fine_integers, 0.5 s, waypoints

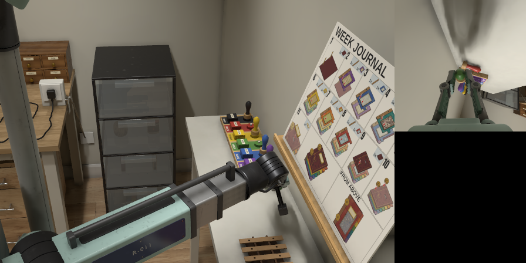R 521 536 938, 18 67 -72, -92 -15 -37, 21. Base. Camera 401 -551 1788, -10 84 -53, 99 14 3
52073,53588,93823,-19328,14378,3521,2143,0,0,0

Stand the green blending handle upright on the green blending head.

45598,63072,97395,-23310,8568,-2364,1299,-22,-6,1
